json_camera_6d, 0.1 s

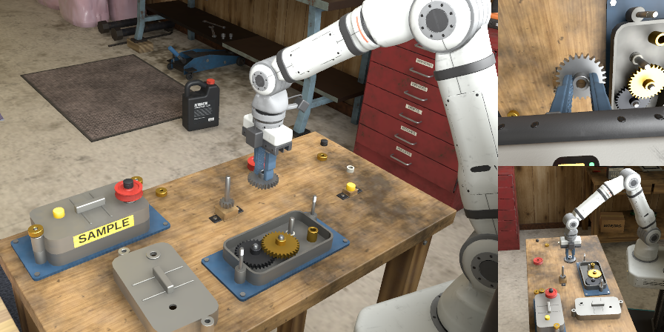R 32 12 1199, -6 85 52, 62 43 -65, 21. Base. Camera 746, 6 -86 -51
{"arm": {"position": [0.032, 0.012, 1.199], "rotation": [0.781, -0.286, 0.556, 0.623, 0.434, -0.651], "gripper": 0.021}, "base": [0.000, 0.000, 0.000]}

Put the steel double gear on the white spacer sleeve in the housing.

{"arm": {"position": [0.065, 0.025, 1.152], "rotation": [0.781, -0.285, 0.556, 0.623, 0.430, -0.654], "gripper": 0.000}, "base": [0.000, 0.000, 0.000]}
